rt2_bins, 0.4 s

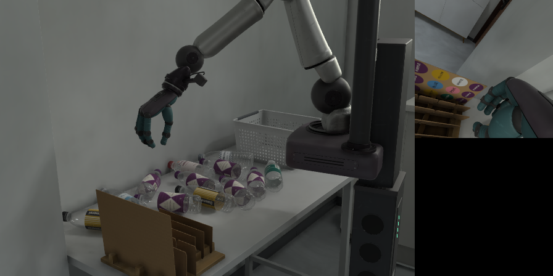R 415 393 1071, 1 1 -100, 49 87 1, 19, tips 15 30 124, 21 64 125, 4 64 125, -12 65 122, -28 67 109. Base. Camera -303 1418 1453, 46 -84 -29, -88 -48 -2

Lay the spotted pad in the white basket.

0 118 192 106 128 127 185 202 128 128 128 128 128 128 128 128 128 128 128 128 128 128 128 128 128 128
